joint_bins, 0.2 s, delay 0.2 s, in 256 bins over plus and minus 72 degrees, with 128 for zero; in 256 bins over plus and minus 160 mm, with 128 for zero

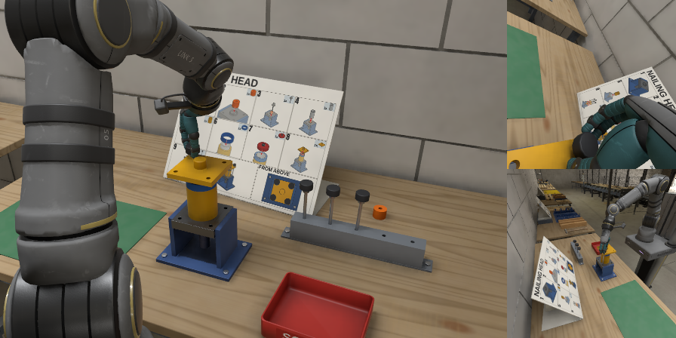R joints -31 20 -26 100 46 38 -63, 527 144 220, -1 -1 -100, 76 65 -1, 31, tips 14 17 105, 20 60 105, 6 61 105. Torso joints 567. Base. Camera -174 -268 605, 82 33 -47, 38 -93 0

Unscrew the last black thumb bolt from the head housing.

99 145 99 125 114 136 184 98 128 128 128 128 128 128 128 128 128 128 128 128 128
